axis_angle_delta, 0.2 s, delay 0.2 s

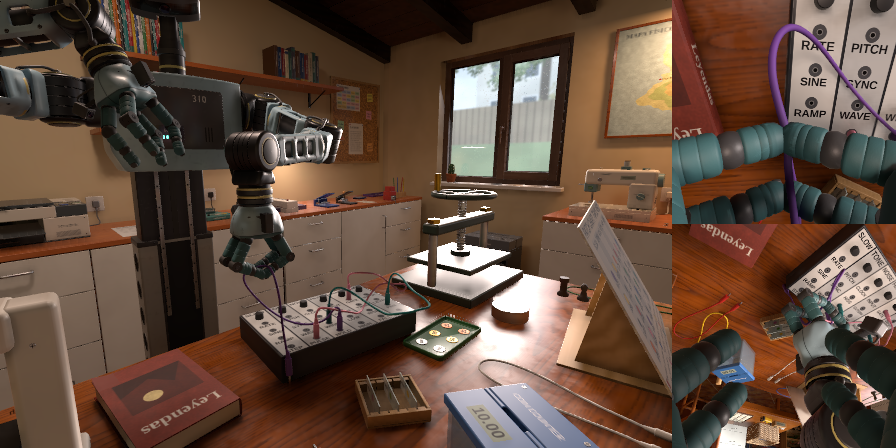R 439 -139 1146, 32 30 -90, -68 73 0, 47, tips 19 -32 131, 19 31 131, -19 32 131, -19 -32 131. L 501 -6 925, 0 0 -100, 1 100 0, 0, tips 19 4 108, 19 -6 107, -19 -5 109, -19 4 109. Base. Camera 1063 -270 1135, -78 60 -18, 61 79 -1

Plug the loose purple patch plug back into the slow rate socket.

right position: 0.0 0.0 0.0; rotation: -0.98 -0.20 -0.10 0.1; thumb: 0.0 0.0 0.0; index: 0.0 0.0 0.0; middle: 0.0 0.1 0.0; ring: 0.0 -0.1 0.0
left position: 1.1 0.8 2.3; rotation: 0.16 0.15 0.98 0.4; gripper: 0.0; thumb: 0.0 -1.3 -1.2; index: 0.0 1.9 -1.8; middle: 0.0 2.0 -2.1; ring: 0.0 -2.0 -2.1
base: 0.0 0.0 0.0
